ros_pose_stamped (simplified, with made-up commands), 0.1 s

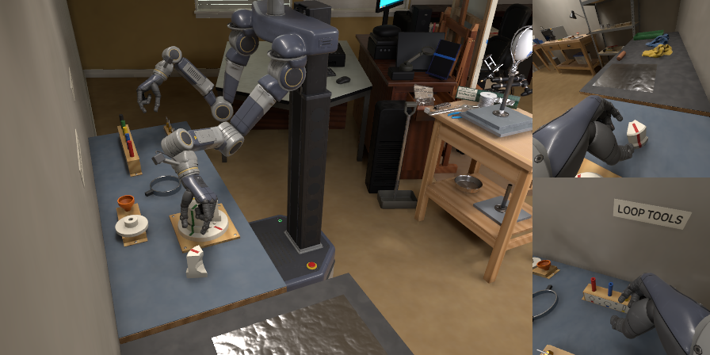R 499 -159 188, 8 48 -87, 100 -5 6, 15, tips 15 26 124, 15 68 125, 6 43 74, -10 40 66, -22 39 59. L 510 560 133, 33 31 -89, 61 -79 -4, 29, tips 15 -16 124, 15 -78 125, 7 -43 74, -10 -40 66, -22 -39 60. Base. Camera 683 1518 885, -32 -79 -53, -93 38 -1
right_pose: {position: {x: 0.4992, y: -0.1588, z: 0.1882}, orientation: {x: -0.698, y: -0.671, z: -0.200, w: 0.150}}
right_gripper: {position: 0.0152}
right_thumb: {thumb_x: 0.0152, thumb_y: 0.0256, thumb_z: 0.1242}
right_index: {index_x: 0.0148, index_y: 0.0680, index_z: 0.1255}
right_middle: {middle_x: 0.0064, middle_y: 0.0435, middle_z: 0.0743}
right_ring: {ring_x: -0.0097, ring_y: 0.0401, ring_z: 0.0663}
right_little: {little_x: -0.0216, little_y: 0.0391, little_z: 0.0592}
left_pose: {position: {x: 0.5097, y: 0.5597, z: 0.1335}, orientation: {x: -0.922, y: -0.311, z: -0.210, w: 0.095}}
left_gripper: {position: 0.0292}
left_thumb: {thumb_x: 0.0147, thumb_y: -0.0162, thumb_z: 0.1240}
left_index: {index_x: 0.0148, index_y: -0.0775, index_z: 0.1252}
left_middle: {middle_x: 0.0066, middle_y: -0.0432, middle_z: 0.0740}
left_ring: {ring_x: -0.0098, ring_y: -0.0401, ring_z: 0.0661}
left_little: {little_x: -0.0215, little_y: -0.0388, little_z: 0.0596}
base: {forward: 0.0000, left: 0.0000, turn_left: 0.000}

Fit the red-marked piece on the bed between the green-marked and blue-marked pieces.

right_pose: {position: {x: 0.4991, y: -0.1586, z: 0.1882}, orientation: {x: -0.698, y: -0.671, z: -0.200, w: 0.150}}
right_gripper: {position: 0.0158}
right_thumb: {thumb_x: 0.0145, thumb_y: 0.0248, thumb_z: 0.1242}
right_index: {index_x: 0.0146, index_y: 0.0682, index_z: 0.1255}
right_middle: {middle_x: 0.0064, middle_y: 0.0434, middle_z: 0.0745}
right_ring: {ring_x: -0.0103, ring_y: 0.0403, ring_z: 0.0657}
right_little: {little_x: -0.0207, little_y: 0.0391, little_z: 0.0594}
left_pose: {position: {x: 0.5177, y: 0.5876, z: 0.1205}, orientation: {x: -0.920, y: -0.324, z: -0.202, w: 0.095}}
left_thumb: {thumb_x: 0.0148, thumb_y: -0.0161, thumb_z: 0.1240}
left_index: {index_x: 0.0149, index_y: -0.0776, index_z: 0.1251}
left_middle: {middle_x: 0.0066, middle_y: -0.0436, middle_z: 0.0733}
left_ring: {ring_x: -0.0099, ring_y: -0.0401, ring_z: 0.0658}
left_little: {little_x: -0.0211, little_y: -0.0392, little_z: 0.0593}
base: {forward: 0.0000, left: 0.0001, turn_left: 0.000}
